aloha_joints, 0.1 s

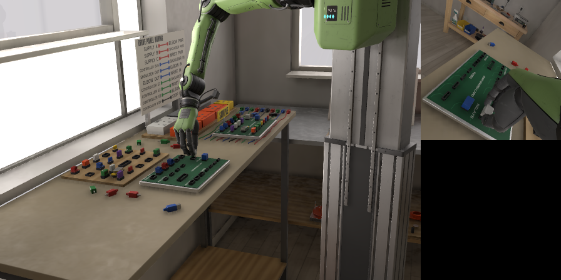R joints -60 80 98 8 66, 261 -429 48, -5 7 -100, 94 35 -3, 14, tips 16 30 124, 23 60 125, 6 58 125, -10 43 56. Torso joints 900. Base. Camera 1311 617 545, -70 -65 -30, -67 74 -4
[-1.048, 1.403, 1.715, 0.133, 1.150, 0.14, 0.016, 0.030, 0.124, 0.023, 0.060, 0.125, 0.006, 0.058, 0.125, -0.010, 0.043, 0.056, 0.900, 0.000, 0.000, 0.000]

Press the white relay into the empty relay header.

[-1.043, 1.392, 1.719, 0.116, 1.139, 0.00, 0.018, 0.046, 0.119, 0.022, 0.052, 0.122, 0.005, 0.050, 0.122, -0.010, 0.043, 0.056, 0.900, 0.000, 0.000, 0.000]
